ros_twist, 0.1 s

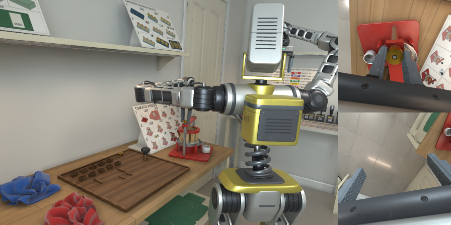R 379 -244 517, 0 0 -100, 0 100 0, 110. L 412 230 221, 0 0 -100, 64 77 0, 27. Base. Camera -881 429 522, 98 -8 -20, -7 -100 4

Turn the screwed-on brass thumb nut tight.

right_twist: {linear: {x: 0.000, y: 0.000, z: 0.000}, angular: {x: 0.00, y: 0.00, z: 0.00}}
right_gripper: {position: 0.110}
left_twist: {linear: {x: 0.000, y: 0.000, z: 0.000}, angular: {x: 0.00, y: 0.00, z: 0.00}}
left_gripper: {position: 0.039}
cmd_vel: {linear: {x: 0.000, y: 0.000}, angular: {z: 0.00}}
